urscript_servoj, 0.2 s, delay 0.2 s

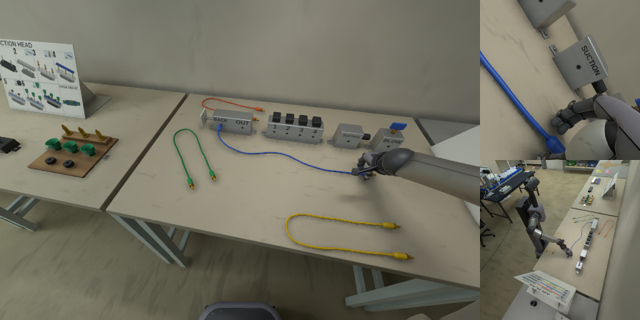R joints 145 61 6 95 -110 -29 53, 527 -425 863, 1 -16 -99, 98 -21 5, 32, tips 12 17 104, 20 62 105, 5 62 105, -8 34 56. Torso joints 713. Base. Head 0 49. Camera 128 -2 1383, 66 0 -75, 0 -100 0
servoj([2.5243, 1.0564, 0.0988, 1.6645, -1.9280, -0.5029, 0.9225])
rq_move(153)
set_thumb([0.012, 0.017, 0.104])
set_index([0.020, 0.062, 0.105])
set_middle([0.005, 0.062, 0.105])
set_ring([-0.008, 0.034, 0.056])
set_torso([0.713])
set_base([0.000, 0.000, 0.0000])
set_head([0.0021, 0.8500])

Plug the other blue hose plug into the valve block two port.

servoj([2.5199, 1.0569, 0.0999, 1.6624, -1.9316, -0.5002, 0.9249])
rq_move(198)
set_thumb([0.013, 0.023, 0.104])
set_index([0.020, 0.052, 0.105])
set_middle([0.005, 0.053, 0.105])
set_ring([-0.008, 0.034, 0.055])
set_base([0.000, 0.000, 0.0001])
set_head([0.0032, 0.8497])
